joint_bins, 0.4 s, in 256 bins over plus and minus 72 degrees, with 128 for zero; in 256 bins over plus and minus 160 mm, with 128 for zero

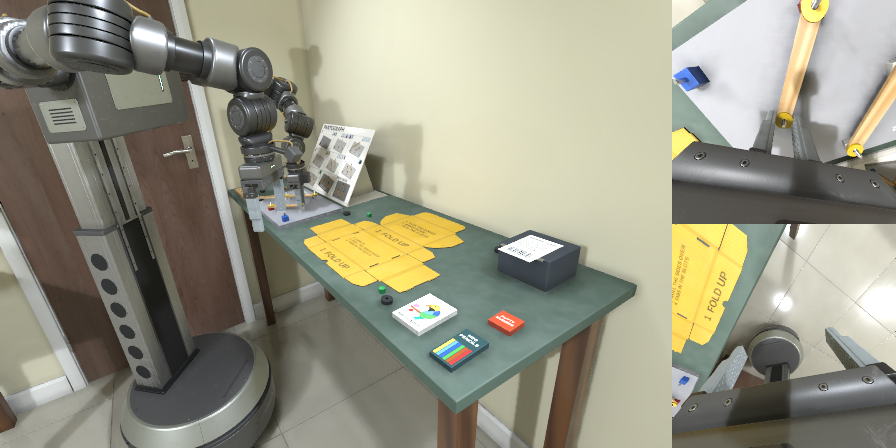R joints 91 26 -107 89 -73 1 154, 552 -212 1000, 0 0 -100, 0 -100 0, 110. L joints 62 45 -98 102 -66 -25 147, 415 313 841, 0 0 -100, -8 100 0, 23. Torso joints 873. Base. Camera 890 -866 1261, -26 89 -38, 97 24 -10

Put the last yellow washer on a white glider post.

128 128 128 128 128 128 128 255 128 128 128 128 128 128 128 79 128 128 128 128
